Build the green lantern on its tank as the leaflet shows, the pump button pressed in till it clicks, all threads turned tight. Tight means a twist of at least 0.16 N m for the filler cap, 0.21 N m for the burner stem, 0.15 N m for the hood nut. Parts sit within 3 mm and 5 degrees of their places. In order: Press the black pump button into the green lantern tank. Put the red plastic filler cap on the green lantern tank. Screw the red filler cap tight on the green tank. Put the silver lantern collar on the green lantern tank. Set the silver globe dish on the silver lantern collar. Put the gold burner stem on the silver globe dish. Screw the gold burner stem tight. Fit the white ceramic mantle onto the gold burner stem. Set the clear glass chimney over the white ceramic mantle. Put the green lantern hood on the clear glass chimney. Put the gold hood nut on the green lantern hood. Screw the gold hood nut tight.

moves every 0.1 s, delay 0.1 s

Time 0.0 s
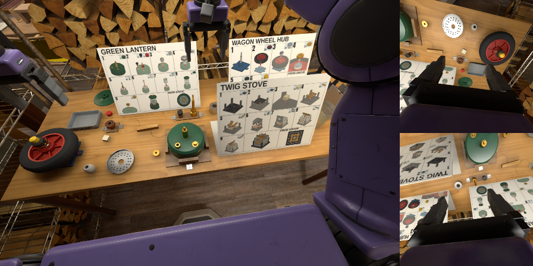C557 R505567365500600500401500486094e546516292 L396575324500600500401500486094e435503252

hold
R500498500 L500498500
R500492500e500492500 L500492500e500492500
R500484500e500484500 L500484500e500484500
R500475500e500476500 L500475500e500476500
R500469499e500474500 L500469499e500473499
R500468499e500473500 L500468499e500473499
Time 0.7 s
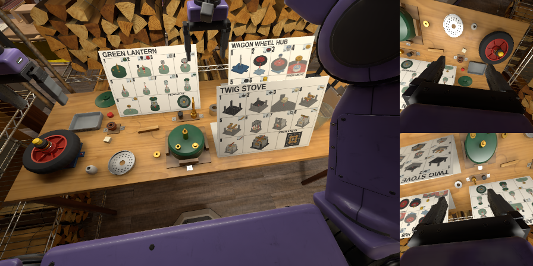C557 R505566365500600500401500486094e546516292 L396575324500600500401500486094e435503252

R500471500e500473500 L500470500e500473499
R500472500e500473500 L500472500e500473500
R500472500e500473500 L500473500e500473500
R500474500e500473500 L500474500e500473500
R500474500e500473500 L500474500e500473500
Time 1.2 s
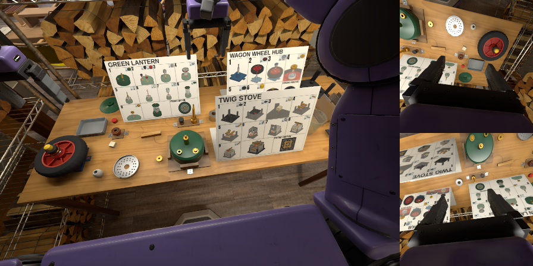C557 R505565365500600500401500486094e546516292 L396573324500600500401500486094e435503251

R501474500e500473500 L500473500e500473500
R500475500e500473500 L501475500e500473500
R500480500e500473499 L501480500e500474501
R500487500e500481500 L500488500e500482501
hold
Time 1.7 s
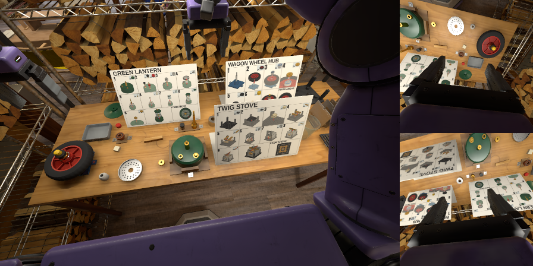C557 R505566365500600500401500486094e546517292 L396574324500600500401500486094e435503251

hold
L500499500
hold
hold
hold
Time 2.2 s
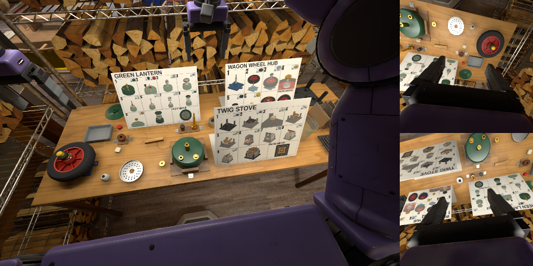C557 R505567365500600500401500486094e546516292 L396575324500600500401500486094e435503252

B506500503
B520500511
B536501520
B547501525
B548501525
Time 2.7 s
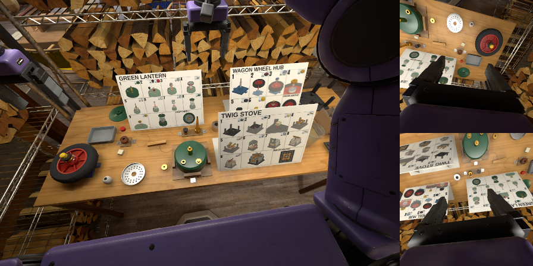C556 R505566366500600501401500486094e546517291 L396574325500600501401500486094e435503252

B541501521
R500499497 B525500514
hold
hold
hold
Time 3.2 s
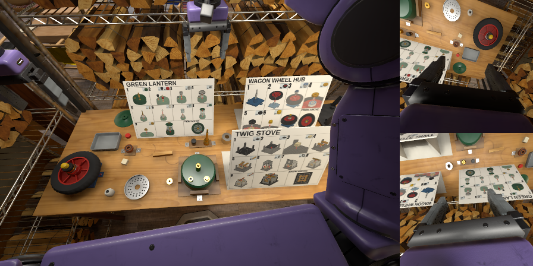C557 R505568364500600499401500486094e547516288 L396576323500600499401500486094e436503248

hold
hold
hold
hold
hold
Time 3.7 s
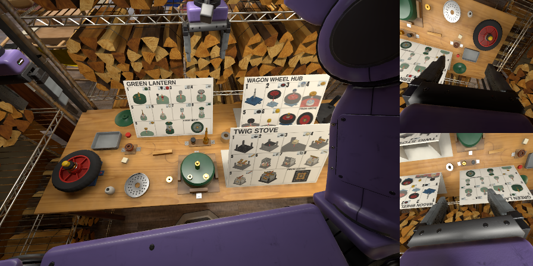C557 R505567365500600499401500486094e546516290 L396576324500600500401500486094e435503250

hold
hold
hold
hold
R498511501500497500460 L500511506500504500460
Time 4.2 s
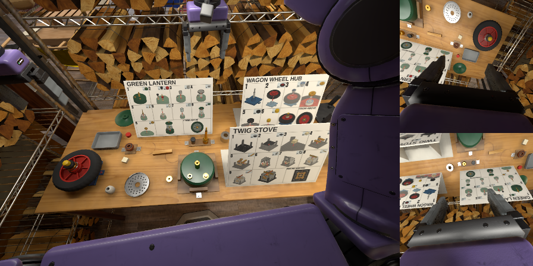C557 R505566365500600500401500486094e545516292 L396575324500600500401500486094e435503252

R497521497500493500460 L501521508500509500460
R495537494500488500470 L503537513500515500460
R493549494500485500500 L503549520500518500482
R491559494500482500500 L503559526500521500500
R490563494500481500500 L502562529500522500500
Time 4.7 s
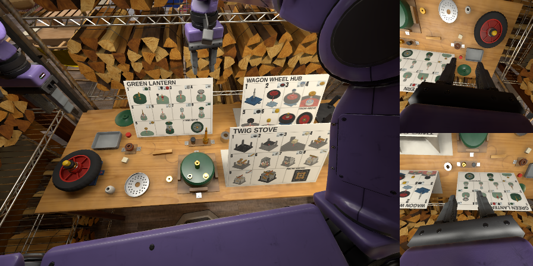C556 R503580364500600500404500472046e546517293 L396588330500600500400500503046e432505257

R489564493500481500500 L503563529500523500500
R489563492500481500500 L503562528501523500500
R490563491500481500500 L504561527501524500500
R490563491500481500500 L503561528501524500500
R490564492500483500500 L503561529501524500500
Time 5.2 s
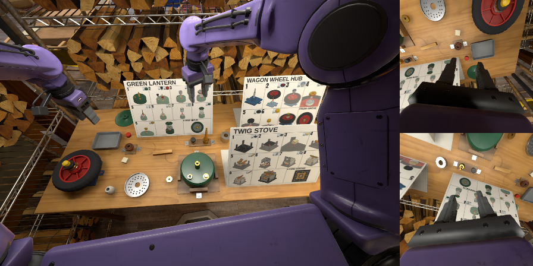C557 R499607360501600500416500446046e544521297 L398615341500600499407501536046e423515273

R490564492500484500500 L504562529501524500500
R491564492500485501500 L504562529501524500500
R492564491500486501500 L504562528501525500500
R493564491501487501500 L503562528501524501500
R494564491501488500500 L503562528501524501500
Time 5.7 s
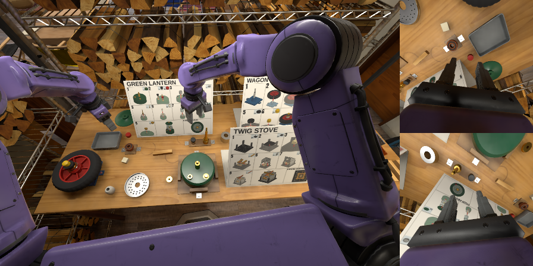C557 R495635357500600499431499428046e540531304 L399641353500600499426501567046e417534288

R494562492501489500500e488535516 L504561527501523500500
R494559492500490500500 L504559526501522500500
R495550494500492500500 L503550521501519500500
R497538495500494500500 L502538515502515500500
R499521497 L502522508502509500500
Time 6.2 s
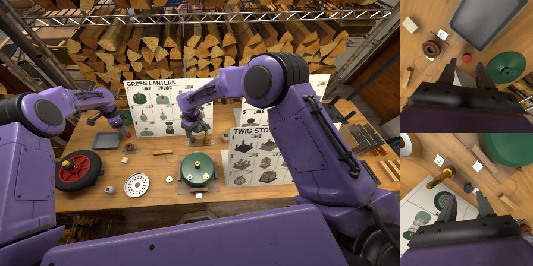C557 R492660353501600499443500418046e535546310 L401666364500600498451501587046e415559298

R500509498 L501509503
hold
hold
hold
hold
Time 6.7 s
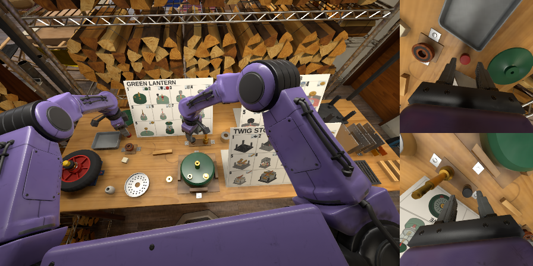C557 R492664353501600499444500417046e533550312 L401670365500600500456500590046e415565299

hold
R500508498501500501500
R500516496
R500522496 L500500500
R500519498
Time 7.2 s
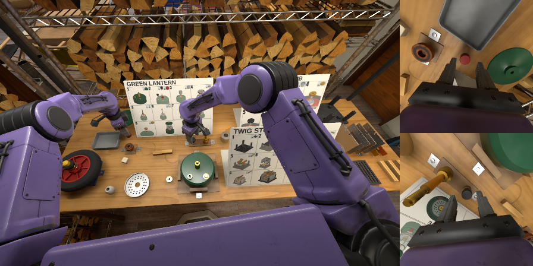C557 R492667352500600500444500417046e533550312 L401670365500600500456500590046e415565299

R500513500
R500506500500500500460
R500501500500500500460
R500499500500500500462
R500499500
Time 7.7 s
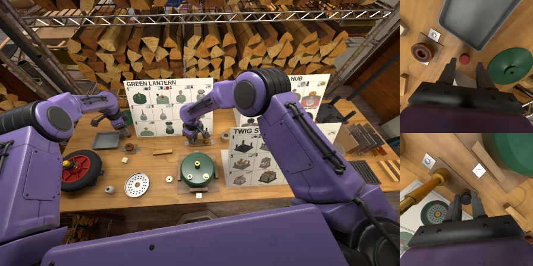C557 R492672352500600500444500417025e532554312 L401670365500600500456500590046e415565299

R500498500
R500490500
R500481499500499500500
R497471494500495500500
R494467485500490500500
R489464474500484500500
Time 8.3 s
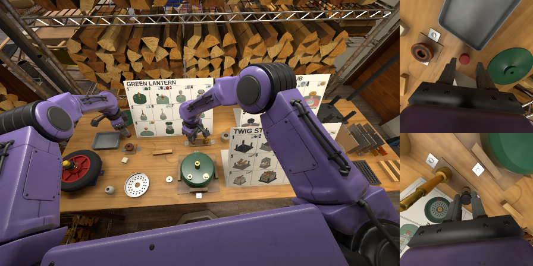C557 R492666352500600500446500416025e533550311 L401670365500600500456500590046e415565299

R485462464500480500500
R482463455500477500500
R482466450499476499500
R485471446499476499500
R489476444499476499500
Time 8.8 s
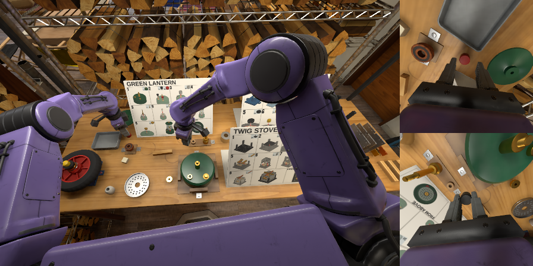C557 R486651337499600501471501404025e533534303 L401670365500600500456500590046e415565299

R496482441499475500500e505474481
R502488440499474500500e507477482
R510495441499475500500e507481484
R517501446499477500500e505484485
R519506457499481500500e503489489
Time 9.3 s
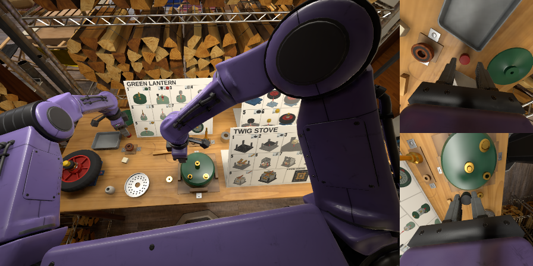C557 R484643312500600501508501400025e534523294 L401670365500600500456500590046e415566299

R517507469500485500500e502493493
R511506483500491500500e501497497
hold
hold
hold
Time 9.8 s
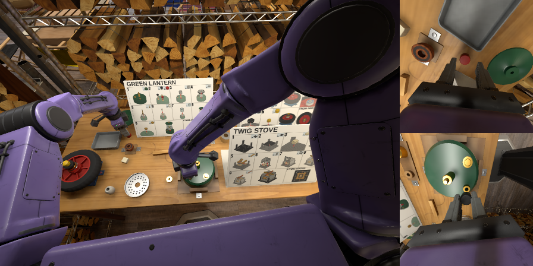C557 R490645300499600500528501404025e535520291 L401670365500600500456500590046e415565299

R500507500
R500514500
R501517500
R501515500
R500512500
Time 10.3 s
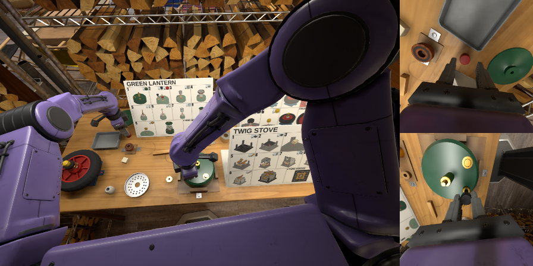C557 R490649300500600500528500404025e533522292 L401670365500600500456500590046e415565299

R500511499e494508505
R500511499e496509507
R501511500e498509508
R500511500e497509507
R500510500
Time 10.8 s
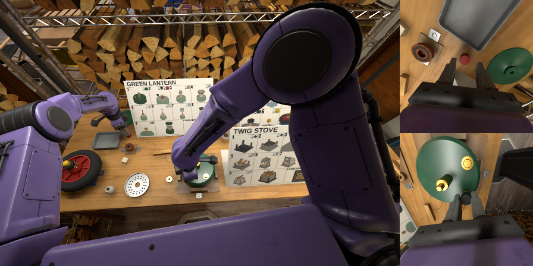C557 R490654300499600500528500404025e530525294 L401670365500600500456500590046e415565299

R500509500
hold
hold
hold
R500504500
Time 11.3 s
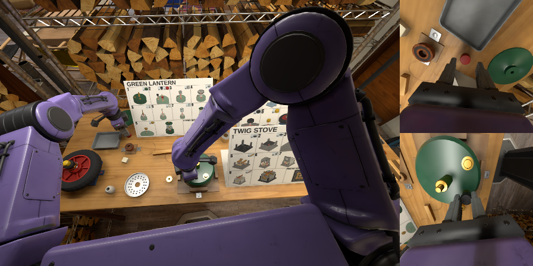C556 R490655300499600501528501404025e530526296 L401670366500600500456500590046e415566300

R500499500
hold
R500498500
hold
hold
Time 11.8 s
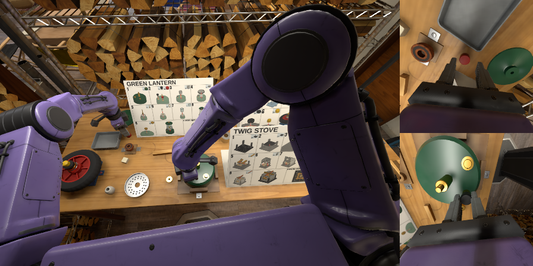C557 R490655299499600500528501404025e530526295 L401670365500600500456500590046e415565299

hold
R500498500500500500521
hold
hold
hold
R501499500 L500501500
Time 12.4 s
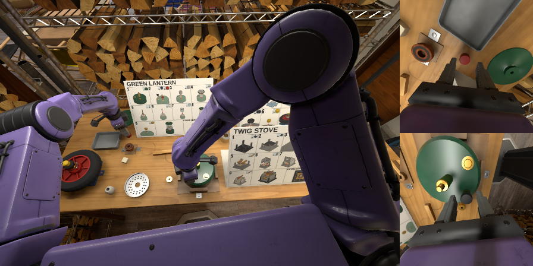C557 R490654300499600501528501404046e531526295 L401670365500600500456500590046e415565299

R500491500 L500509498
R500482501 L501518496
R497476508 L501523496
R495475517 L501520498
R494472533 L500513500500500500500
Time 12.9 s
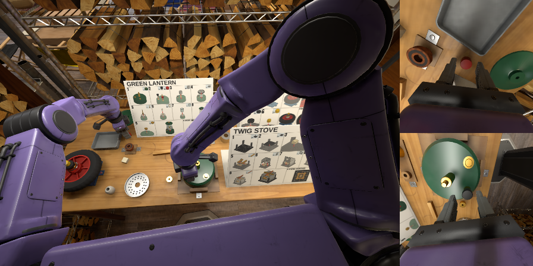C557 R490648301499600501528501404046e534523294 L401676364500600500456500590046e415569299

R497470545 L500506501500500500460
R504468554 L500502500500500500460
R514470556 L500500500500500500460
R524473556e539506514
R532478554
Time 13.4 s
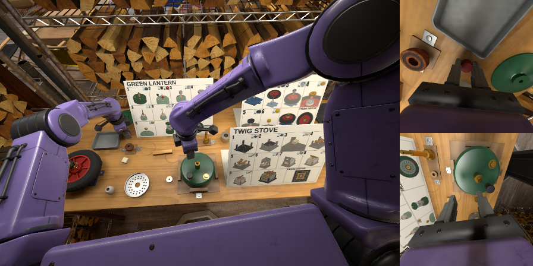C557 R491635321499600500528500404046e548523300 L401678364500600500456500590026e416572299

R539482551
R542486546500500499500
R532491531 L501500500e496501499
Le489502496
Le483504494
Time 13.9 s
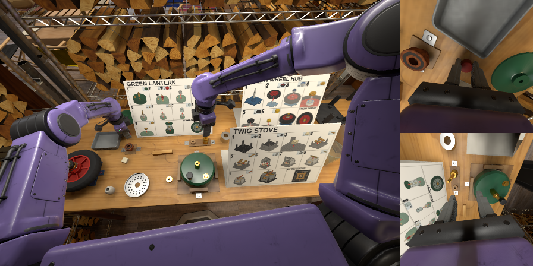C557 R506629340499600500528500404046e563525303 L401678364500600500456500590026e415572299

Re499499499 Le481506492
Re498499499 Le481508492
Le480511491
Le483511492
Le483513491
